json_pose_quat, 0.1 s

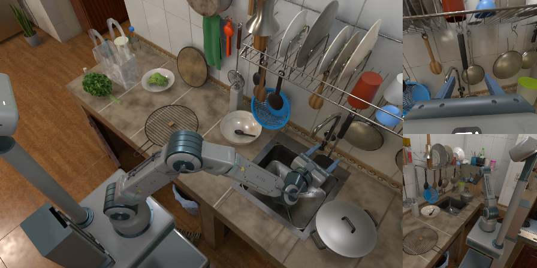R 622 -453 1171, 99 -13 -7, -14 -99 -3, 69. Camera -30 -522 2038, 41 43 -81, 67 -74 -5
{"arm": {"position": [0.622, -0.453, 1.171], "rotation": [0.034, 0.729, -0.062, 0.680], "gripper": 0.069}}

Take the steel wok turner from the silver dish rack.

{"arm": {"position": [0.636, -0.465, 1.171], "rotation": [0.006, 0.713, -0.015, 0.701]}}
